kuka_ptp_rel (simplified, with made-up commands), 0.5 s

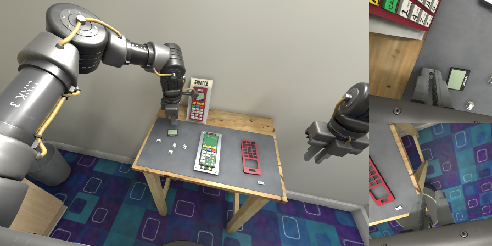R joints 121 45 -123 123 -70 13 -9, 447 -318 111, 0 0 -100, -13 -99 0, 18. L joints 104 8 -128 76 -58 22 -103, 606 138 20, 0 0 -100, -99 -12 0, 8. Torso joints 608. Base. Camera 129 13 541, 67 11 -73, 17 -99 0

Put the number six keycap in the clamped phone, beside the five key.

R: PTP_REL {A1 -0.02, A2 0.01, A3 -0.02, A4 -0.08, A5 0.00, A6 0.02, A7 -0.09}
L: PTP_REL {A1 0.72, A2 0.19, A3 8.88, A4 4.90, A5 -8.13, A6 -3.29, A7 30.88}
L: GRIP(5.5)
